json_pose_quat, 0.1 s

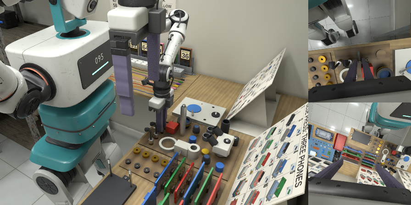R 383 -217 1256, 0 0 -100, 0 100 0, 128. L 300 166 840, 0 0 -100, 18 98 0, 19. Base. Camera 551 -603 1503, -29 78 -55, 94 33 -2
{"right": {"position": [0.383, -0.217, 1.256], "rotation": [0.000, 0.000, -1.000, 0.000], "gripper": 0.128}, "left": {"position": [0.300, 0.166, 0.840], "rotation": [0.002, -0.091, -0.996, 0.000], "gripper": 0.019}, "base": [0.000, 0.000, 0.000]}

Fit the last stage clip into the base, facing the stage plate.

{"left": {"position": [0.300, 0.166, 0.832], "rotation": [0.001, -0.092, -0.996, 0.001]}}
